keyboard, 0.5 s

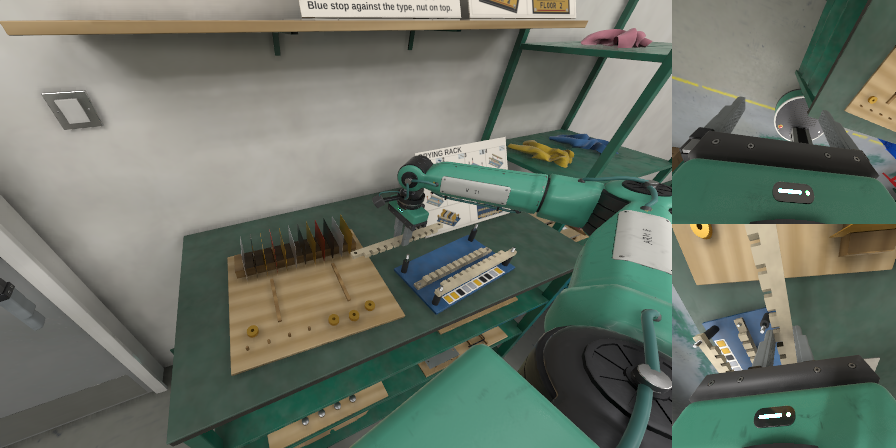R 192 502 569, -1 100 0, -43 -1 90, 27. L -508 359 185, 0 100 0, 85 0 53, 110. Base. Head -32 38. Camera 622, 0 62 78, 100 0 0

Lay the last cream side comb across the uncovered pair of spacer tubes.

R> d113 r10 w25 q2 x11
